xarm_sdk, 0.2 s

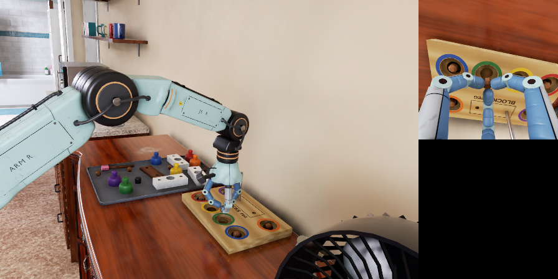R 589 230 1021, -1 0 -100, 12 99 0, 12, tips 0 -15 132, 11 7 132, -11 7 132. Base. Camera 293 -527 1480, 29 91 -30, 96 -29 6
arm.set_servo_cartesian([589.1, 229.7, 1020.8, -179.9, -0.5, 172.8])
arm.set_gripper_position(70)
arm.move_thumb(0.0, -15.3, 132.0)
arm.move_index(11.4, 6.7, 131.8)
arm.move_middle(-11.3, 6.6, 131.9)
base.move(0.0, 0.0, 0.0)

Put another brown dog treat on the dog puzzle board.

arm.set_servo_cartesian([592.1, 227.6, 1012.8, -179.9, -0.1, 172.8])
arm.set_gripper_position(0)
arm.move_thumb(0.0, -9.8, 128.8)
arm.move_index(3.4, 1.7, 125.8)
arm.move_middle(-3.3, 1.7, 125.9)
base.move(0.1, 0.1, 0.0)
